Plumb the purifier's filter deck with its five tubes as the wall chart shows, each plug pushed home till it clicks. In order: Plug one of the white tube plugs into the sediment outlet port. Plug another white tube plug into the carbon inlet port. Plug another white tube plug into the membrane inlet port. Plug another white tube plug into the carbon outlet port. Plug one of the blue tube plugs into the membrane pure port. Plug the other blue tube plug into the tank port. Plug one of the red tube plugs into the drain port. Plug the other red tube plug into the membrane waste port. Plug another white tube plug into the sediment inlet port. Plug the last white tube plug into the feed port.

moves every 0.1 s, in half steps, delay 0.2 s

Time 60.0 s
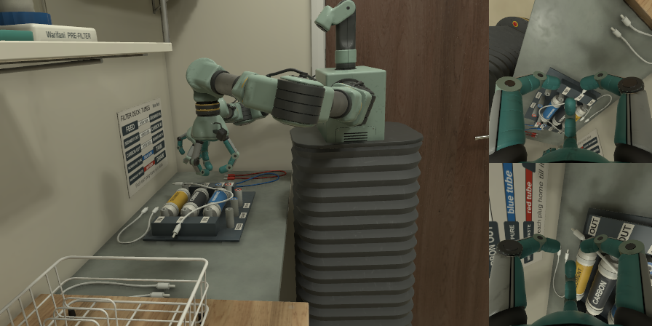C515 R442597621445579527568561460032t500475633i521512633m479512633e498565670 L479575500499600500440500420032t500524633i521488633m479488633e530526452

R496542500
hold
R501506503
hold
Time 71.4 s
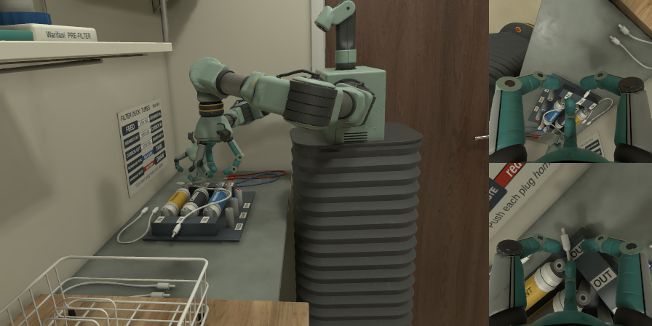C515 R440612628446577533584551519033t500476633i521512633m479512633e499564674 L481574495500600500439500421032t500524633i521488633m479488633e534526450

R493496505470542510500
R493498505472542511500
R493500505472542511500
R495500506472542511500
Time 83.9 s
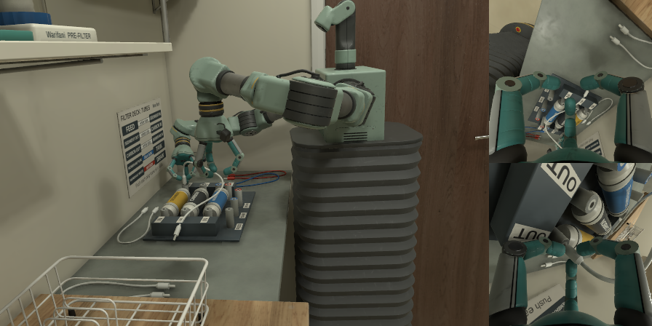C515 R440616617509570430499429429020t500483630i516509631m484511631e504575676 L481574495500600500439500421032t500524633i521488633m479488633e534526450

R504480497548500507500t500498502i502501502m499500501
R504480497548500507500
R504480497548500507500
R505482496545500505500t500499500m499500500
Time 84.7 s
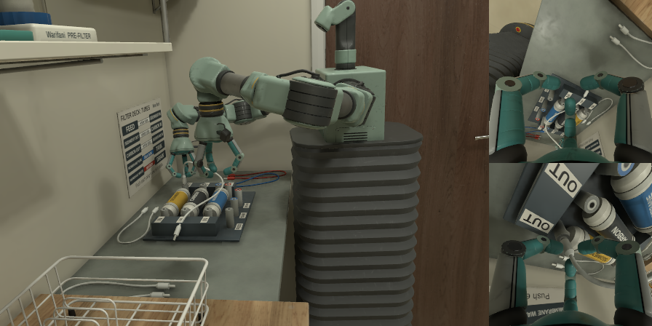C515 R440612617504595469502469405024t500480632i517510633m483510632e498562672 L481574495500600500439500421032t500524633i521488633m479488633e534526450

Rt500508500i493496500m507496500
Rt500503499i496498498m504498498
Rt500501500i498499500m502499500
Rt500503500i496498500m504498500
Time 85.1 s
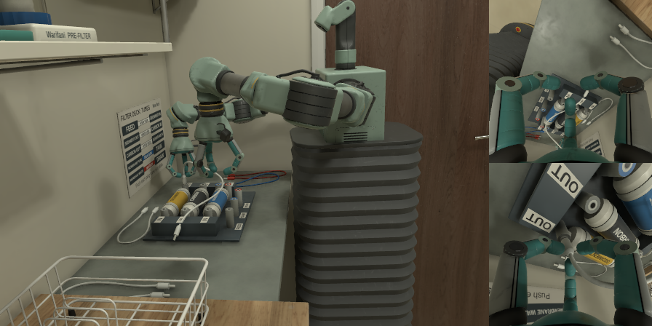C515 R440612617504596473502473404015t500485632i513508633m486508632e497561672 L481574495500600500439500421032t500524633i521488633m479488633e534526450

Ri497498501m503499501
Rt500504500i497498500m504498500
Rt500502498i497498497m504498497
R504498502t500506495i492495493m509494492
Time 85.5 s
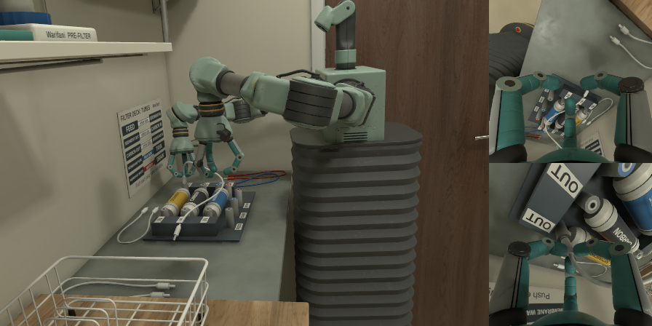C515 R440612617504596473502473404010t500486633i510506633m489507633e497561672 L481574495500600500439500421032t500524633i521488633m479488633e534526450

Rt500512491i486492488m515490487
Rt500511494i488493491m513492490
Rt500509495i490494493m511493492
hold
Rt500510493i488493491m513492491
Rt500511492i487492489m514491489
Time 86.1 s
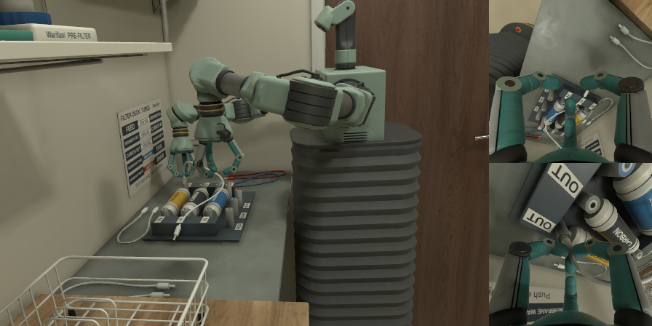C515 R440612617504596473502473404008t500487633i509505632m489507632e497561672 L481574495500600500439500421032t500524633i521488633m479488633e534526450

Rt500512492i486492488m515491488
hold
R504500502
R504508502
R504516502
R504524502
R504528502
R504530502 L501498503
R504530502503500499500
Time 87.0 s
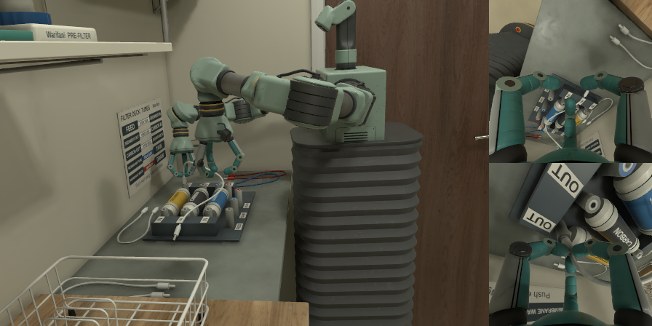C515 R440612617503596472502472404008t500487633i509506632m489507632e497562672 L482574495500600500439500421032t500524633i521488633m479488633e534526450

hold
R504524502504500500500
hold
R505524503
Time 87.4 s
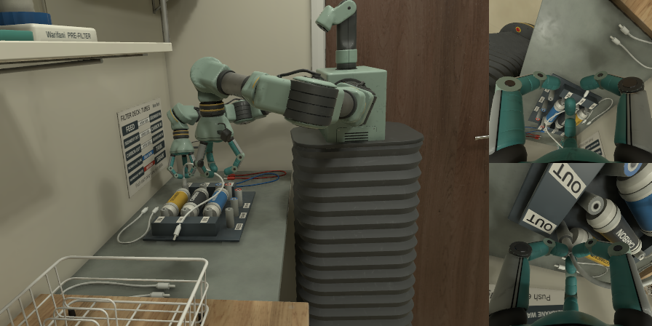C515 R439614617503596473503473404009t500487632i510506631m489507632e497563671 L482574495500600500439500421032t500524633i521488633m479488633e534526450

R504526505
hold
hold
hold
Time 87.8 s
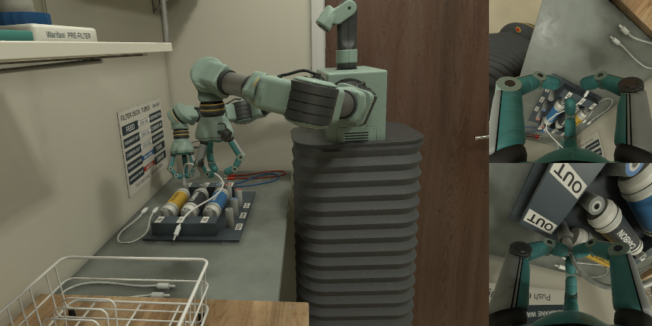C515 R439614617502596474503474404009t500487632i510506631m489508632e497562671 L482574495500600500439500421032t500524633i521488633m479488633e534526450

R504514505
R506502505t500508495i489493493m512492492
R506500505t500497499i501500499m500499498
R506498505t500489501i510505501m491504500
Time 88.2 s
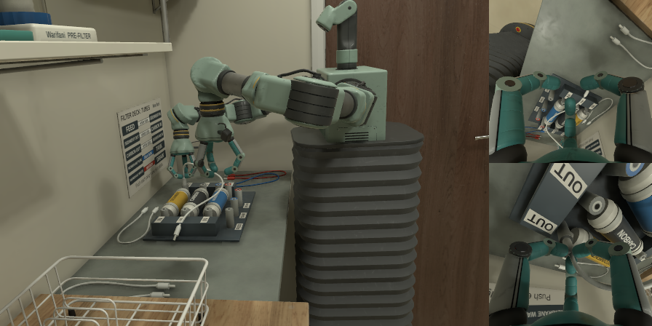C515 R439614617502596474503474404009t500488632i510506631m489508632e497562671 L482574495500600500439500421032t500524633i521488633m479488633e534526450

Rt500487502i512507502m489505501
Rt500491501m490505502
Ri505503501m495502501
Rt500500499m499501500
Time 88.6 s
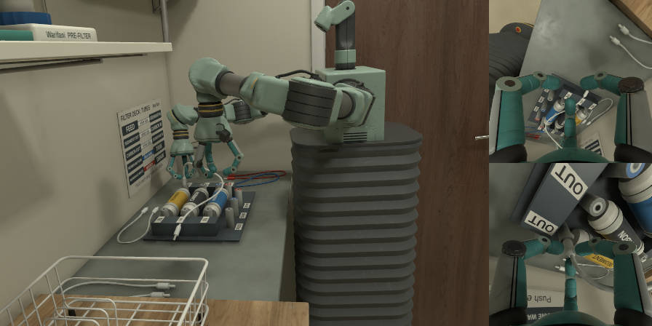C515 R439614618503597474502474403024t500478633i516509632m483510631e497562672 L481575495501600500439500421032t500524633i521488633m479488633e534526450

R502498501
hold
R502498505496500498500
R501496512490500497500
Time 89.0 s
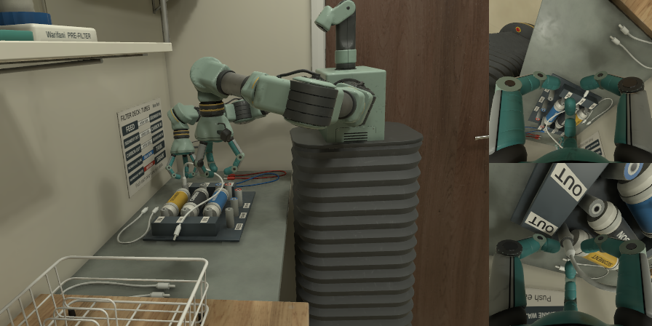C515 R440614618503597474502474403033t500475633i521512633m479512632e497562672 L482574495500600500439500421032t500524633i521488633m479488633e534526450

R500494522483500498500
R499488533474500498500
R498480548468500497500
R495466558466502496500
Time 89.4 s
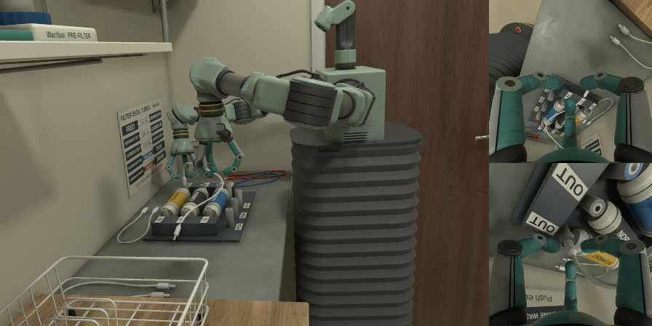C515 R440614619504596471502471404033t500476633i521512633m479512632e498563673 L481575495500600500439500421032t500524633i521488633m479488633e534526450

R495452563466502496500
R494436560471500496500
R494426551479500498500
R496422538485500499500
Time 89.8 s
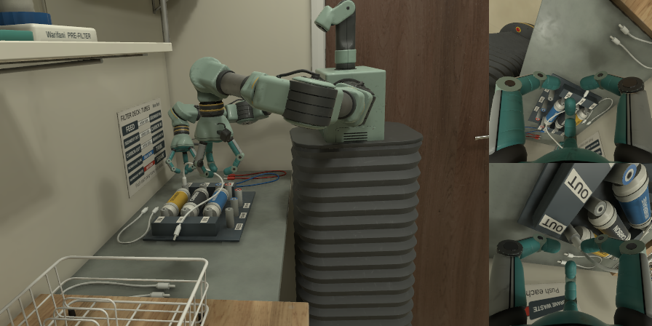C515 R439610626505589455501455411033t500476633i521512633m479512632e501564679 L481574495500600500439500421032t500524633i521488633m479488633e534526450

R499440524
hold
hold
R504494502
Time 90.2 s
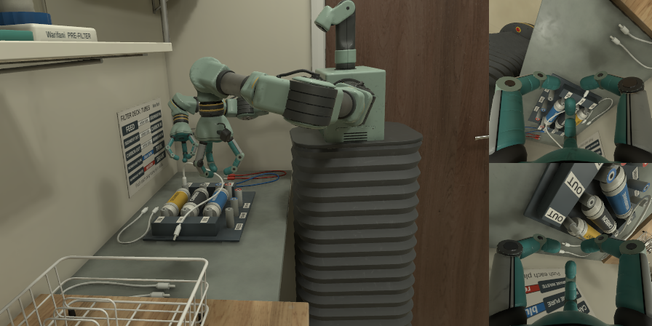C515 R437599633506584446500446416033t500476633i521512633m479512632e502559683 L481574495500600500439500421032t500524633i521488633m479488633e534526450

hold
hold
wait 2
L498502508501510498500
L494508517503520499500
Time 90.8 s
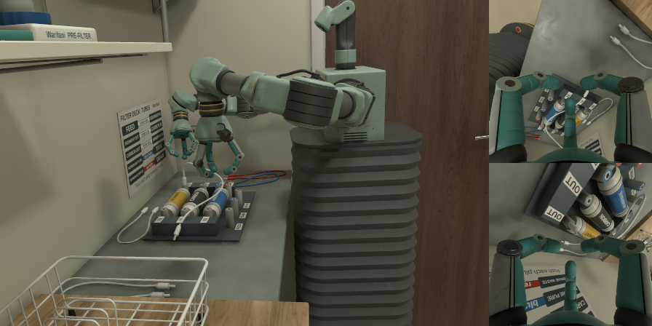C515 R438597633506584446500445416033t500476633i521512633m479512632e502558683 L481574495500600500439500421032t500524633i521488633m479488633e534526450

L485512529505532498500
L480514539505540498500
L474514547508546497500
L470514554508548497500
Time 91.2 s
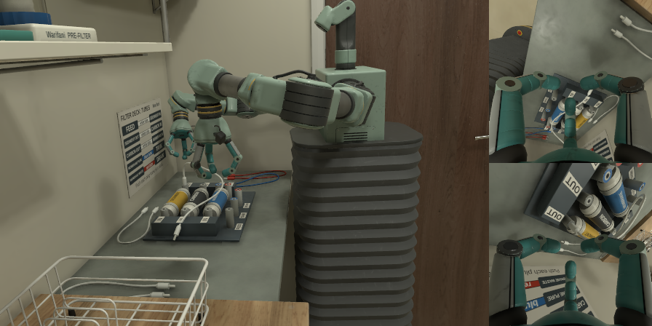C515 R438597633506584446500445416033t500476633i521512633m479512632e502558683 L480576498501600501430502428032t500524633i521488633m479488633e533527451

L467516560510550498500
L463516564509550500500
L461516568509550500500
L459516571509550500500
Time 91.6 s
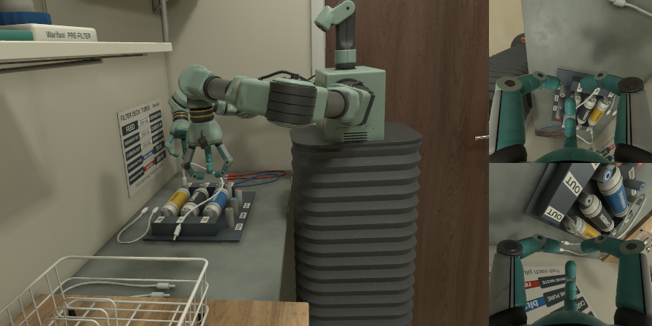C515 R438597633506584446500445416033t500476633i521512633m479512632e502558683 L475579506504600505414506449032t500524633i521488633m479488633e526526455

L458520573511550501500
L457522575511550501500
L456526577510550503500
L456530577512550504500
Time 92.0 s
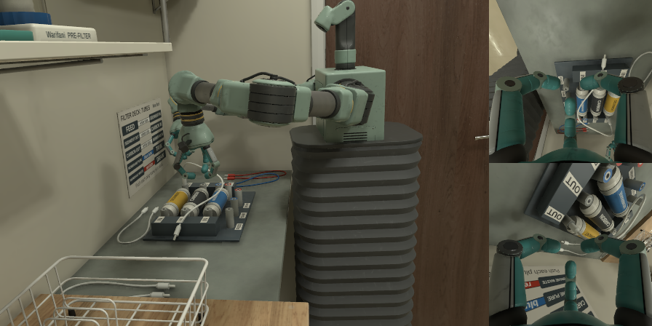C515 R438597633506584446500445416033t500476633i521512633m479512632e502558683 L468582518506599509403508477032t500524633i521488633m479488633e514527463

L456536577512550504500
L457542575512548504500
L458550573512548504500
L460560569512548504500
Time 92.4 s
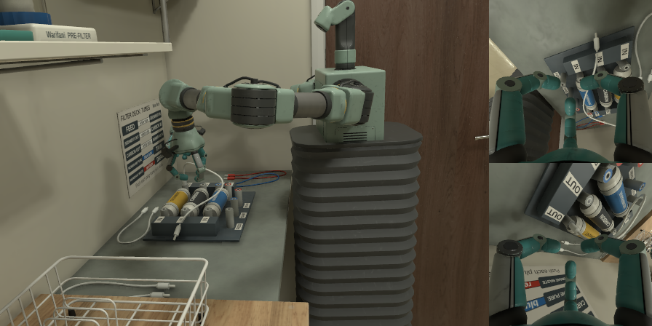C515 R438597633506584446500445416033t500476633i521512633m479512632e502558683 L461587529508599513400508501032t500524633i521488633m479488633e507529470

L465574563513548505500
L471584557511546505500
L479590545509536505500
L487588534506524505500
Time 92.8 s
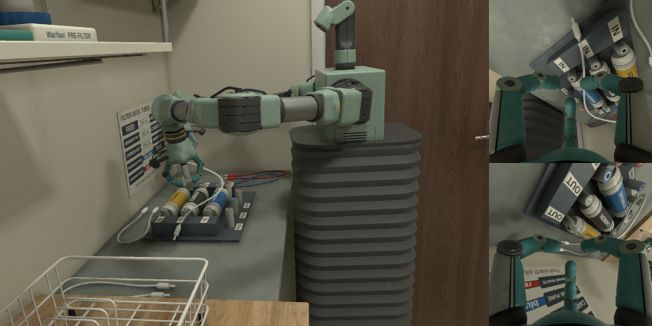C515 R438597633506584446500445416033t500476633i521512633m479512632e502558683 L455597540511598516404506527032t500524633i521488633m479488633e500534479

L494580521
L498566513
L502542505502502501500
L504522502
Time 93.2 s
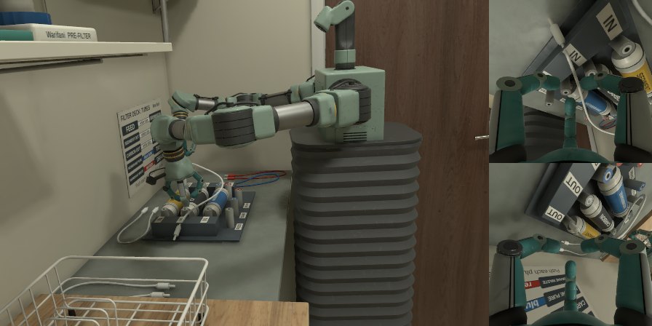C515 R438597633506584446500445416033t500476633i521512633m479512632e502558683 L452611545511598518408503540032t500524633i521488633m479488633e496542484

hold
hold
hold
hold
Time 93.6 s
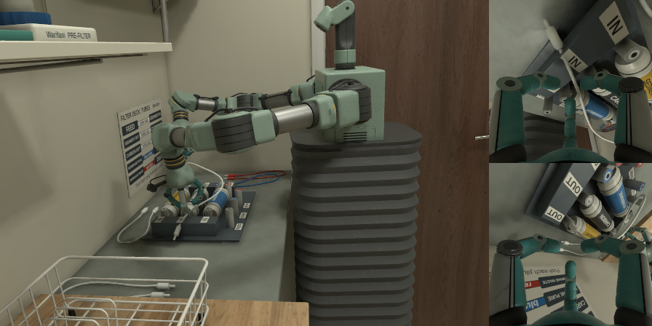C515 R438597633506584446500445416033t500476633i521512633m479512632e502558683 L452615546511598519409503541032t500524633i521488633m479488633e496546485

hold
hold
L504498497
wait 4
L502510501499508502500t500498499i498501499m501501499
L500524500499514502500t500496498i495502497m504503498
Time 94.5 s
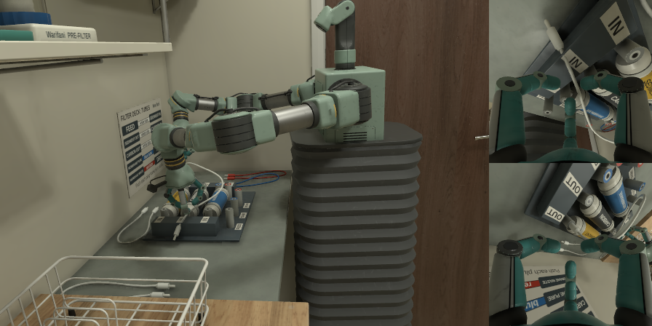C515 R438597633506584446500445416033t500476633i521512633m479512632e502558683 L452615545511598519409503541032t500524633i521488633m479488633e496546485

L500534500499520502500t500499500i499501500m500501500
L500534500500520500500t500498500i497501499m502501499
L502530501500516500500t500497500i497502499m503502499
L502522501t500497499
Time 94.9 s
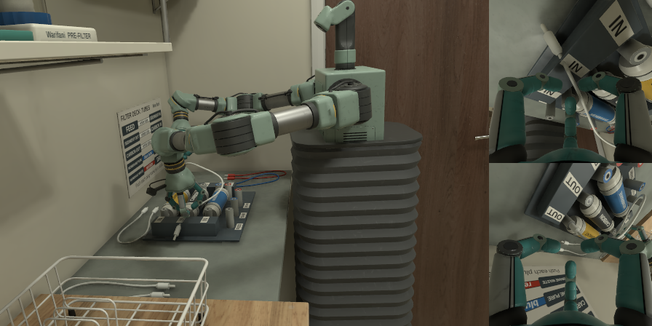C515 R438597633506584446500445416033t500476633i521512633m479512632e502558683 L452619545512598518412502547027t500522632i519489632m481489632e495547486

L502514501t500501500i500500501m500500501
Lt500501501m499499502
Lt500501501
L503498499
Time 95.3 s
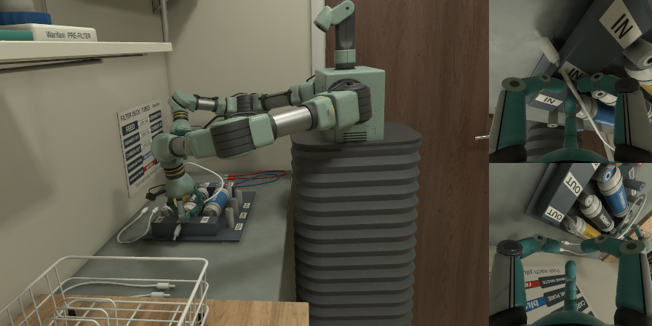C515 R438597633506584446500445416033t500476633i521512633m479512632e502558683 L452623546513598517415502552023t500520632i516490631m483490631e495549487

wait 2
Lt500495500i496502500m504503500
hold
Lt500495500i496502500m505503500
Lt500496500i496502500m505502500
Lt500496500i496503500m505502500
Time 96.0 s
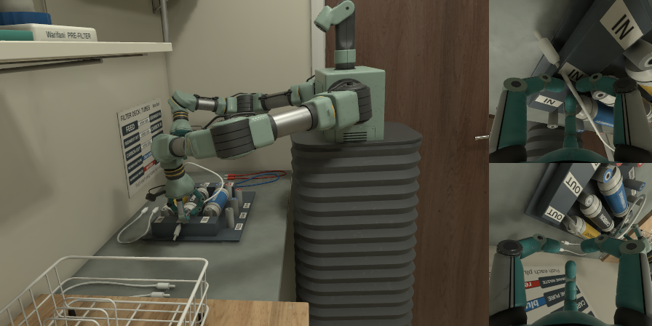C515 R438597633506584446500445416033t500476633i521512633m479512632e502558683 L452623545513598517415502552018t500517632i515491632m485491633e495550488

Lt500496500i496503500m505503499
Lt500496500i496503500m505503499
Lt500495499i495503499m505503499
Lt500500499i499501499m505504499
